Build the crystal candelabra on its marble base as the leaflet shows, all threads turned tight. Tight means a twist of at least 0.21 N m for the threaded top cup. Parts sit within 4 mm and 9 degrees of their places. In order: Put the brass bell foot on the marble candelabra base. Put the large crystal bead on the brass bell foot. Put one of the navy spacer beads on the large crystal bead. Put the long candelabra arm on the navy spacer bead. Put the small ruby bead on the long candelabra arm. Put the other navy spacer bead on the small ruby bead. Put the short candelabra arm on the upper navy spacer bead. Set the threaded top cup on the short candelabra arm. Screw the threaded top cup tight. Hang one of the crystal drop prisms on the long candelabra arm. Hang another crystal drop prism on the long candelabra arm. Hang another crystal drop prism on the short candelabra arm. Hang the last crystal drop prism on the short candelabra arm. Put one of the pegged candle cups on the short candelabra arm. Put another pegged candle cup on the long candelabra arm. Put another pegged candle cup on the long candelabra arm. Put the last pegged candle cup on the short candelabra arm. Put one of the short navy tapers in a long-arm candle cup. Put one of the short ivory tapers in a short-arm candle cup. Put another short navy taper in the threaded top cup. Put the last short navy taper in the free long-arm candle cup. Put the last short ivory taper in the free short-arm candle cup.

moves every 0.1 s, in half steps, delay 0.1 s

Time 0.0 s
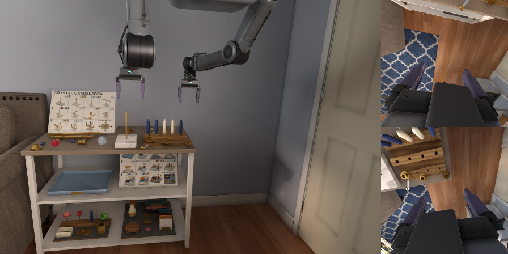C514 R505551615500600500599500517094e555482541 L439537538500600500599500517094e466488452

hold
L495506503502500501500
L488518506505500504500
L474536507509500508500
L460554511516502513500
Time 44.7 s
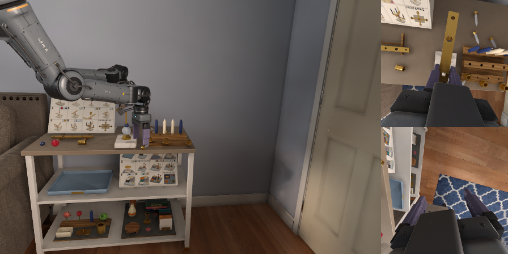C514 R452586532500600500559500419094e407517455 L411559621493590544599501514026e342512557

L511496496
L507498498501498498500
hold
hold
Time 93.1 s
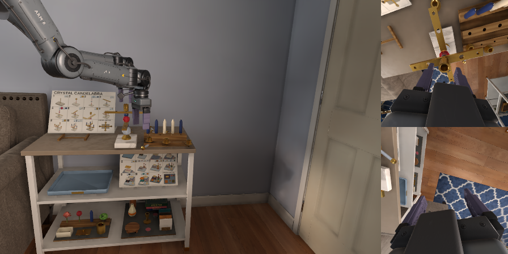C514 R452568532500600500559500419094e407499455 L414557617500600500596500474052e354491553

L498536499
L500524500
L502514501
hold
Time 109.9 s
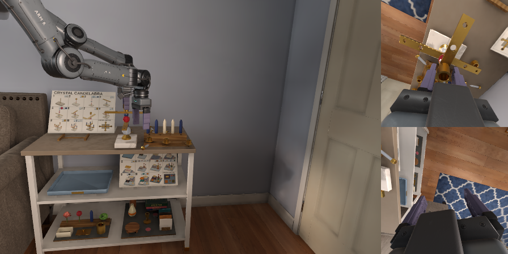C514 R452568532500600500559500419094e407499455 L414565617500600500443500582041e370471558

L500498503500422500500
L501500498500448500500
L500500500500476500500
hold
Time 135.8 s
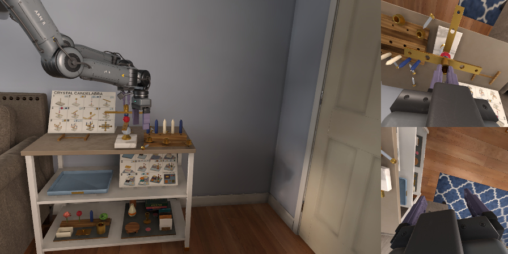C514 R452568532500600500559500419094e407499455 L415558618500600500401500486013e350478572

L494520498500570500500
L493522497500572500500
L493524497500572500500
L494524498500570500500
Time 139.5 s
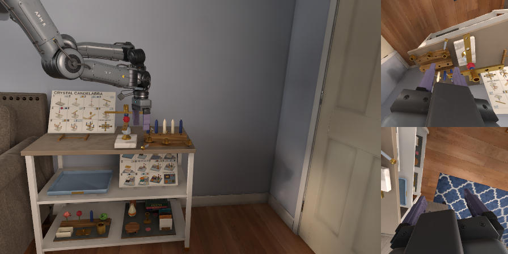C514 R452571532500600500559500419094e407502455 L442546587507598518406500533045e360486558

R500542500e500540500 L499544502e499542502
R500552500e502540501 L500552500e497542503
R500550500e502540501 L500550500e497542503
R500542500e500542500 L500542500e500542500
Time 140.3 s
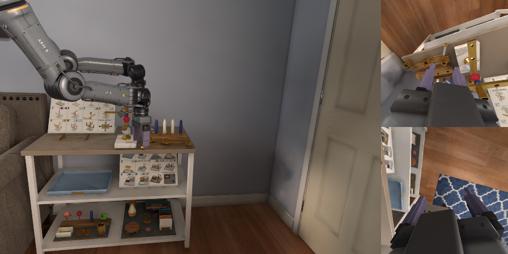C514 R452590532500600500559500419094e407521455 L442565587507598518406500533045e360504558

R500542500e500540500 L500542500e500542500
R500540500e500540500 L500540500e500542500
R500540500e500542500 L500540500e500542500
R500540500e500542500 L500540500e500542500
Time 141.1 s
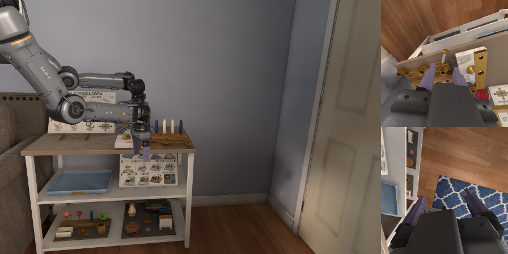C514 R452607532500600500559500419094e407537455 L442582587507598518406500533045e360520558

R500542500e500542500 L500542500e500542500
R500542500e500542500 L500542500e500542500
R500536500e498542499 L500536500e500542500
R500526500e498542499 L500526500e503540497
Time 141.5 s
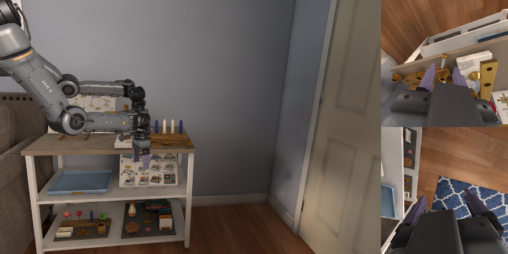C514 R452617532500600500559500419094e407546455 L442592587507598518406500533045e360530558

R500516500e498526499 L500516500e501524498
hold
R502502501
hold
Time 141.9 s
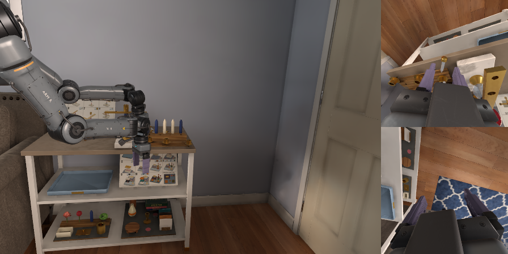C514 R452620532500600500559500419094e407552455 L442595587507598518406501533045e360535558

L500502500
hold
L500504500
L502512501
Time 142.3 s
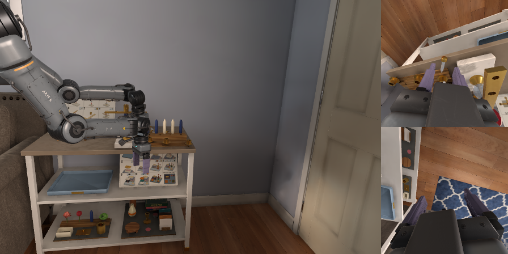C514 R452620532500600500559500419094e407552455 L442596587507598518405500533045e360535558

L500524503
L501538506
L501552506502500501500
L502558507
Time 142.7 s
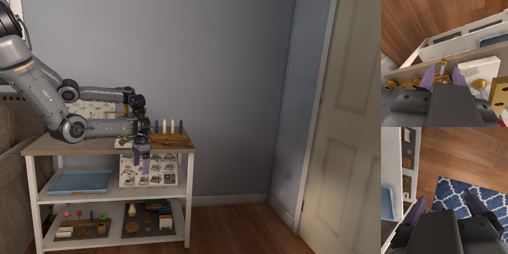C514 R452620532500600500559500419094e407552455 L442602588506598518406500533045e359535559

L504556508
L504546508
L503536505
L502522504
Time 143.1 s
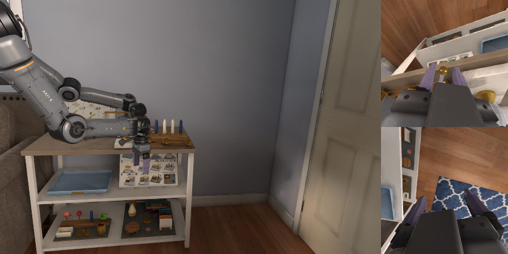C514 R452621532500600500559500419094e407552455 L443614589506598519406499533045e361533560

L500512503
hold
hold
L501500498501500498467
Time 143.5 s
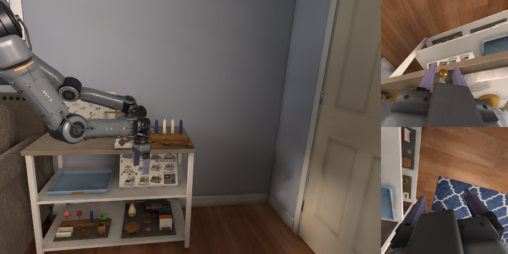C514 R452621532500600500559500419094e407552455 L443616590506598519406500533045e362533559

hold
hold
hold
R500500500
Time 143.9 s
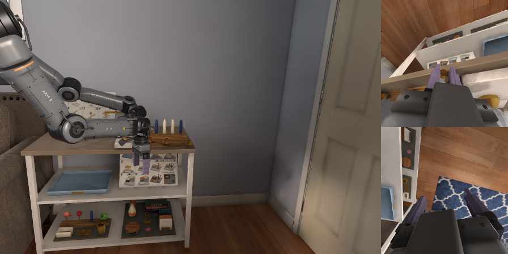C514 R452621532500600500559500419094e407552455 L443616590507598519406500533022e361533559

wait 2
L500496500
L500488500
L499472502
L499450502500498497500
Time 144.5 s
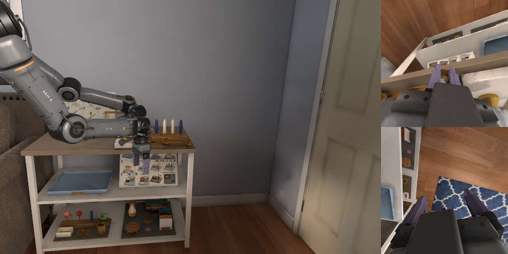C514 R452621532500600500559500419094e407552455 L443614590507598519406500533022e360533560

L499426504502494491500
L498406509503492484500
L494392513503488477500e465532495
L492384519506484471500e469536485
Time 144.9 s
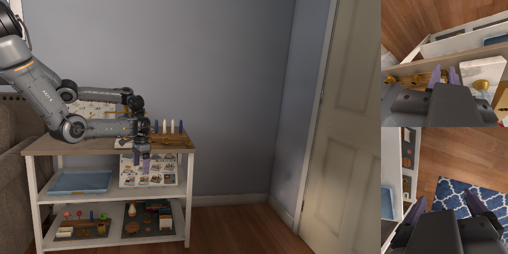C514 R452621532500600500559500419094e407552455 L443596591515597521405509528022e353538561

L491386521504480467500e473534476
L492390522503478464500e479534465
L489406527502476460500e468534476
L486426530500474456500e443530500
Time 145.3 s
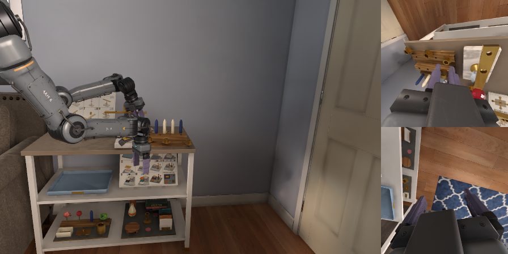C514 R452621532500600500559500419094e407552455 L441571596536589528407533514022e347546555

L484442536495474452500e413524525
L483458537492474447500e390518534
L481466536489476444500
L478466536484476443500
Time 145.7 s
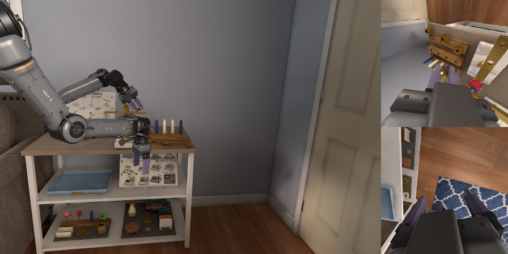C514 R452620532500600500559500419094e407551455 L437561603557575534421561497022e332549559

L476466539481478444500
L475466544477480445500
L472468544470482448500
L471472546465484451500
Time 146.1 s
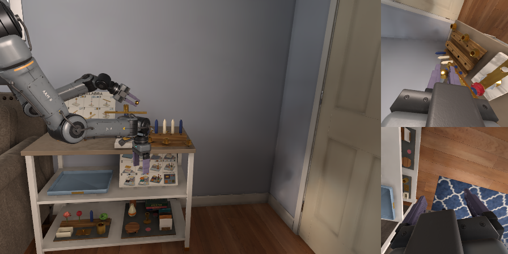C514 R452621532499600500559500419094e407552455 L431552613580549536460587471022e314555554

L469478544460488454500e501516470
L469486544454490458500
L470496540451492462500
L470506540448494466500
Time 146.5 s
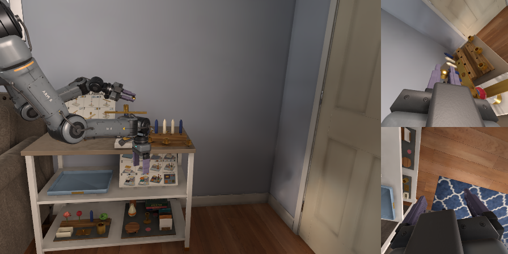C514 R452621532500600500559500419094e406552455 L425548621589532532490583445022e314557550

L470516540446496471500
L470524540445496476500
L471530538442496479500
L474534535440496482500
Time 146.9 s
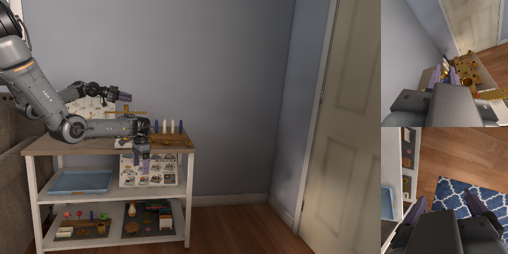C514 R452621532500600500559500419094e406552455 L418551630594522524509554416022e316556552

L476532532445496486500e515486523
L479528526452498489500e514486521
L486520517464498494500
L491512511477498497500
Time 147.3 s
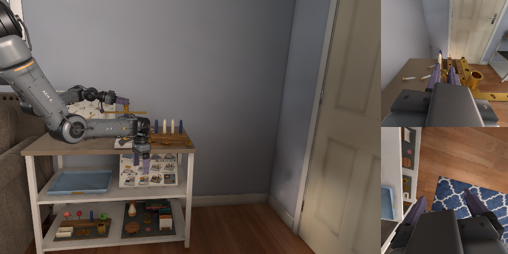C514 R452621532500600500559500419094e406552455 L413558637596520518515513402022e319554557

L495506506488498498500
L497504503493500499500
hold
hold
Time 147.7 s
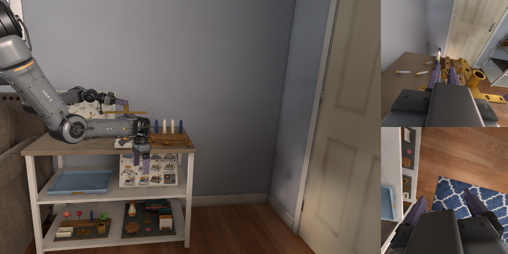C514 R452621532500600500559500419094e407552455 L412560639597520516516500401022e319552559

hold
L500502500
L500504503
L500510503500500503500
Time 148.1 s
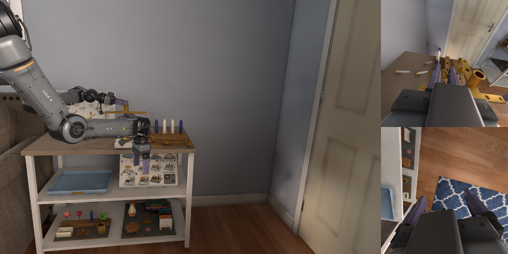C514 R452621532500600500559500419094e407552455 L412560639597520516516500401022e319552559

L502516501
L502522501499500502500
L500524500499500502500
L500526500
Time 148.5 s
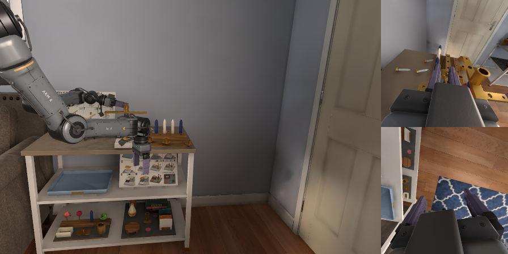C514 R452621532500600500559500419094e407552455 L412565639596522516516500401022e319552560

L500530500
L500536500
L500544500
L500550500
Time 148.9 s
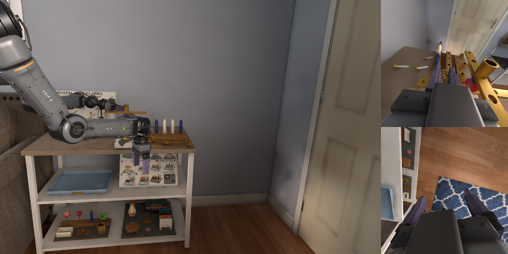C514 R452621532500600500559500419094e407552455 L412571639596522516516500401022e319552560

L500544500
L499534502
L499520502
L500510500
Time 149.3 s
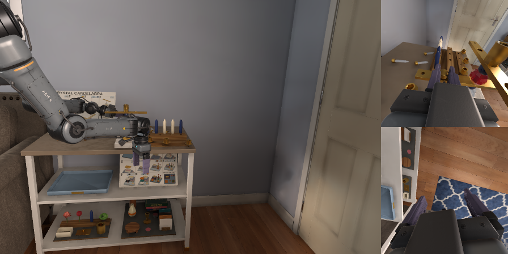C514 R452621532500600500559500419094e407552455 L412580639596522516516500401022e319551561

hold
hold
L500502500500500500523
hold
hold
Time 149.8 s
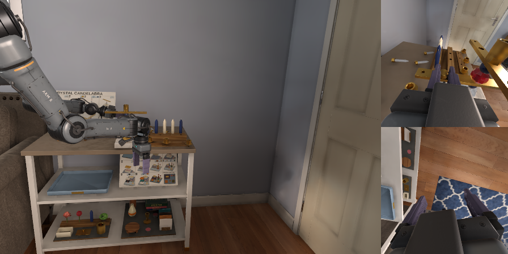C514 R452621532500600500559500419094e407552455 L412581639596522516516500401022e319551561

hold
hold
hold
hold
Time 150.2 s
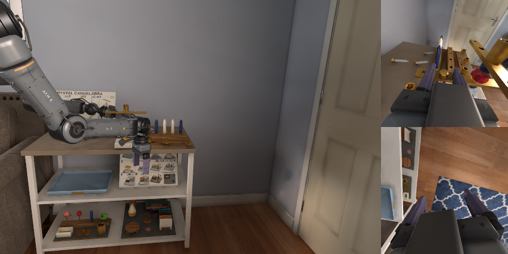C514 R452621532500600500559500419094e407552455 L412581639596522516516500401045e319551561

L494498498
L486494499
L472488503502498501500
L459482513503494503500
L451472532506486502500e483510483
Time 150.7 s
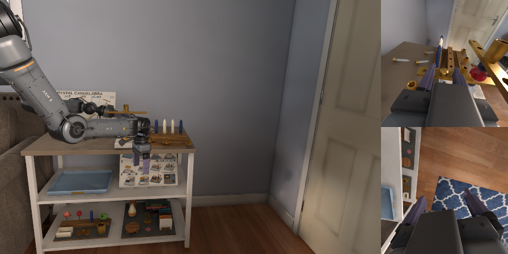C514 R452621532500600500559500419094e407552455 L407579640596523517518501402045e315553559

L450464555510478503500e489508486
L453454577513472506500e492504494
L451446595513466506500e498502499
L444442601515460504500
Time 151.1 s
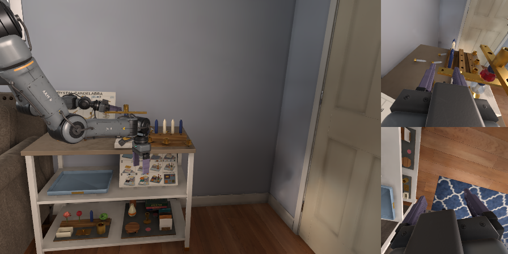C514 R452621532500600500559500419094e407552455 L396571653590524536535510407045e313554558

L436442598512458504500
L427444590507458503500
L419444584507458503500
L410446576506458502500e505500497
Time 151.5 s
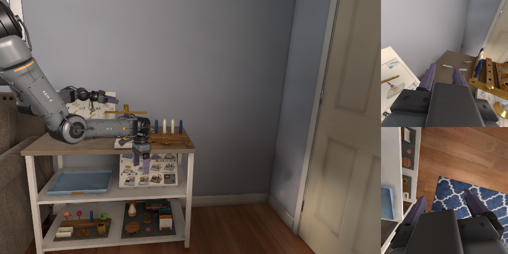C514 R452621532500600500559500419094e406552455 L384559672577522560558517420045e313554558

L402450567503458500500
L395454556500458497500
L388456548497458497500
L383460536495458496500
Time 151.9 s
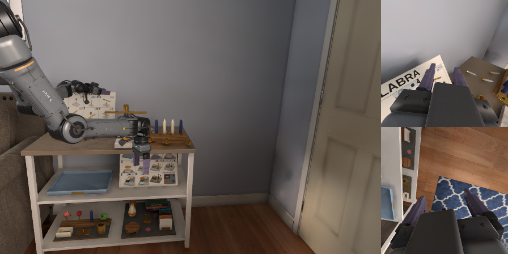C514 R452621532500600500559500419094e407552455 L359547688551521584582518446045e313554558

L380466527494458495500
L378474514491458492500
L374478506489458488500e501504493
L374484493487460487500e500506490
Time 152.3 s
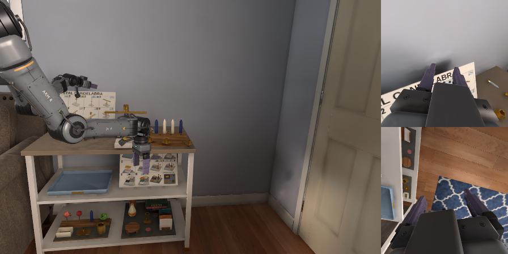C514 R452621532500600500559500419094e407552455 L332540693523525594596512473045e311554556

L377490483486462486500
L379500471485462483500
L382504461485462480500
L398508458485466480500
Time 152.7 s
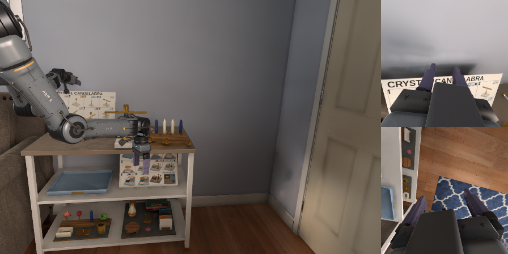C514 R452621532500600500559500419094e407552455 L308538690502533595600500498045e310555554

L416510460488472483500
L441510468492480488500
L464508478494486492500
L482504490
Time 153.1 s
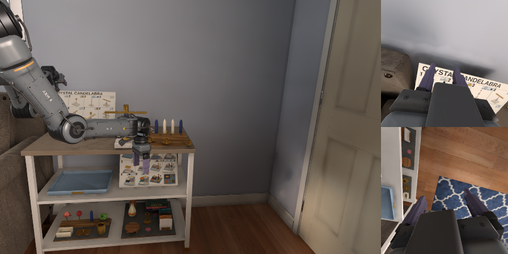C514 R452621532500600500559500419094e407552455 L289540681487542590597488519045e309557551

hold
L500500500500500500500
hold
hold
B502499500
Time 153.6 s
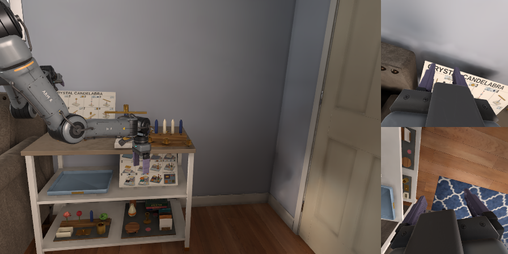C514 R452621532500600500559500419094e407552455 L287540680485543589596486523045e309557551

B506497500
B511494500
B516492500
B520490500
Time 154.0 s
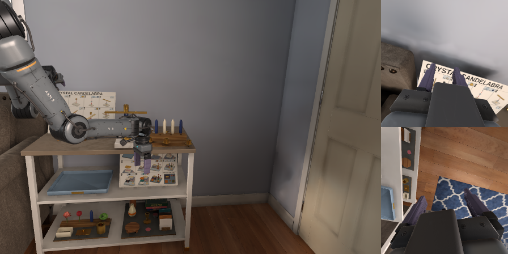C514 R455621533500600500559500419094e411552456 L290540680485543589596486523045e314557552

B525488500
B529486500
B532484500
B536482500
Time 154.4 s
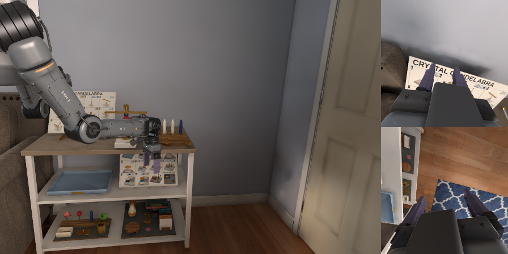C514 R468621535500600500559500419094e425552458 L303540683485543589596486523045e327557554

B540480500
B544478500
B547476500
B550475500
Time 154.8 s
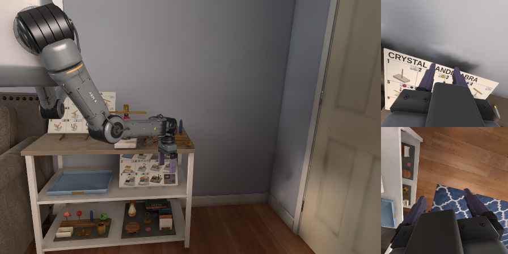C514 R488621538500600500559500419094e446552462 L323540686485543589596486523045e349557557

B553474500
B555473501
B558471501
B560470500
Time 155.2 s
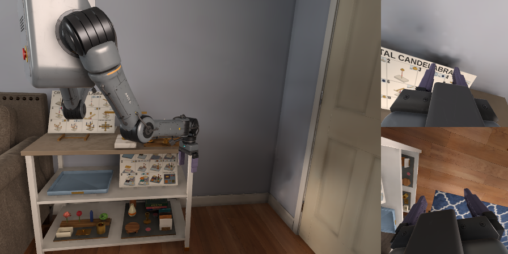C514 R514621543500600500559500419094e473552466 L349540690485543589596486523045e375557562

B561469500
B563469500
B564468500
B565468500
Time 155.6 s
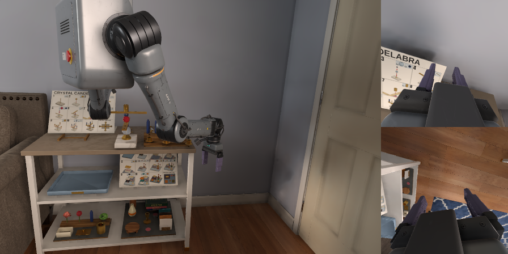C514 R545621548500600500559500419094e504552471 L380540695485543589596486523045e406557567

B565467500
B566467500
B566467500
B565468500
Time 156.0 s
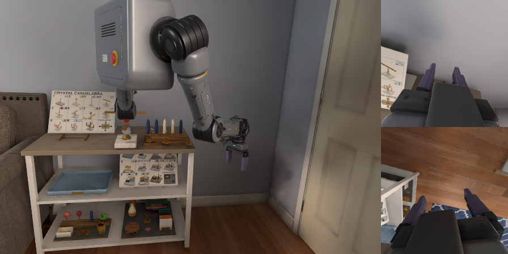C514 R573621553500600500559500419094e528552475 L408540700485543589596486523045e430557571

B564468500
B564469500
B562469500
B560470500
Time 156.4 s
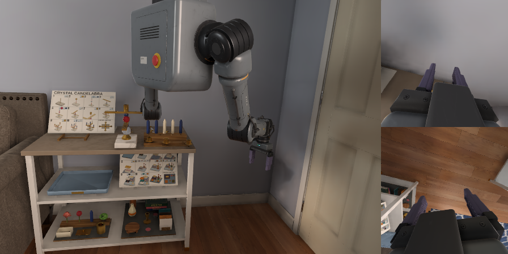C514 R605621558500600500559500419094e559552481 L440540705485543589596486523045e462557577

B558471501
B556472501
B554473500
B551475500
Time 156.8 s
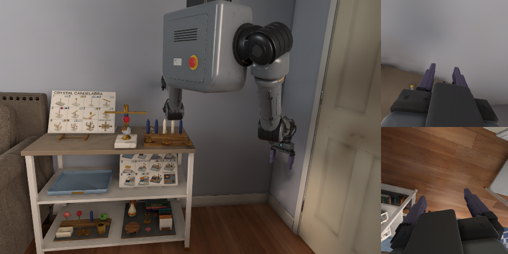C514 R633621563500600500559500419094e588552486 L468540710485543589596486523045e490557581

B548476500
B544478500
B541480500
B538481500
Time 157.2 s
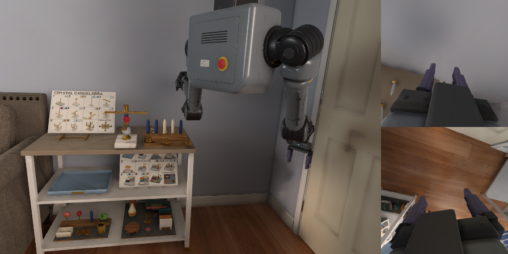C514 R660621568500600500559500419094e617552491 L494540715485543589596486523045e519557586

B534483500
B529485500
B525487500
B521489500
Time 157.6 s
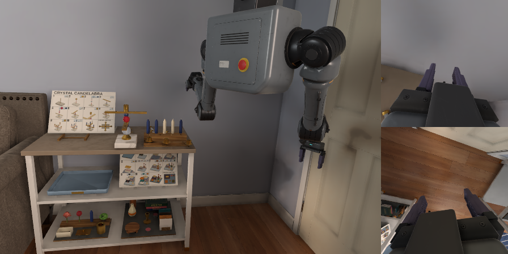C514 R676620570500600500559500419094e632552493 L510540717485543589596486523045e534557589

B517492500
B513494500
B508496500
B504498500
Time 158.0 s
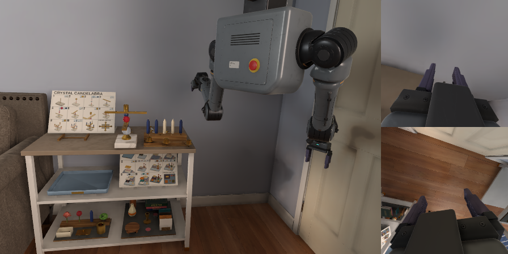C514 R683620571500600500559500419094e638552494 L518540719485543589596486523045e540557590

hold
hold
hold
hold
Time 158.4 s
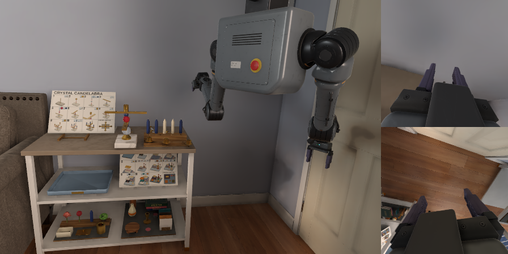C514 R684621572500600500559500419094e639552494 L518540719485543589596486523045e541557590

L490510500496498499500
L474520500488496498500
L453534501481492495500
L437550498472488493500
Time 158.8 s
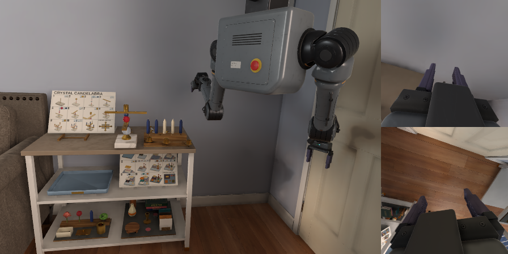C514 R684621572500600500559500419094e639552494 L515544719483549586596487526045e539556592

L422564491466486491500
L413574483462484490500
L412578472459482487500
L414578463459480484500
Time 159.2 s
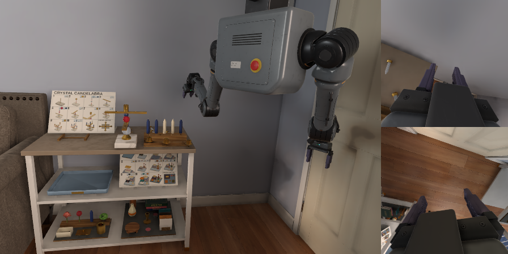C514 R684621572500600500559500419094e639552494 L497558716479570568591488540045e532552599

L420578456459480484500
L427578451460480483500
L434580441460478480500
L442582435459478477500
